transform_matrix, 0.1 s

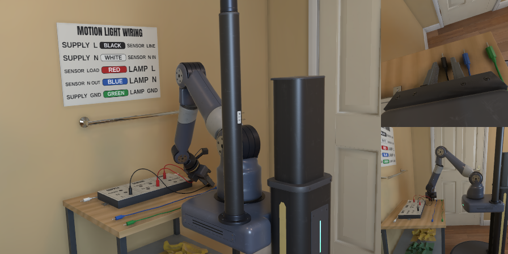R 463 -238 19, 1 -69 -73, -100 -3 1, 33. Base. Camera -751 886 516, 75 -64 -15, -65 -76 -4
matrix: 0.024 -1.000 0.015 0.463 -0.725 -0.028 -0.688 -0.238 0.688 0.006 -0.725 0.019; gripper: 0.033
base: 0.000 0.000 0.000

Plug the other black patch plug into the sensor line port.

matrix: 0.024 -1.000 0.016 0.464 -0.725 -0.029 -0.688 -0.239 0.688 0.005 -0.726 0.015; gripper: 0.022
